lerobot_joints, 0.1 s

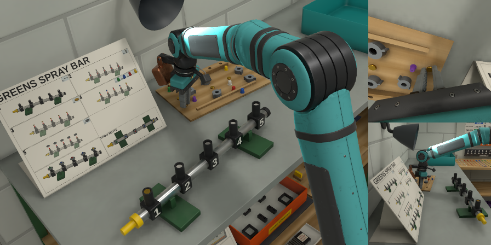R joints 2 20 91 4 63 -36, 856 -20 23, 10 6 -99, -53 85 0, 15. Base. Camera -133 446 782, 72 -33 -61, -49 -87 -10
{"j1.pos": 2.5, "j2.pos": 19.7, "j3.pos": 91.4, "j4.pos": 4.3, "j5.pos": 63.3, "j6.pos": -35.9, "grip.pos": 13, "forward.pos": 0.0, "left.pos": 0.0, "turn_left.pos": 0.0}

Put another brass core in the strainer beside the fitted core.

{"j1.pos": 2.5, "j2.pos": 19.4, "j3.pos": 90.8, "j4.pos": 4.2, "j5.pos": 64.1, "j6.pos": -35.8, "grip.pos": 11, "forward.pos": -0.1, "left.pos": 0.1, "turn_left.pos": 0.0}
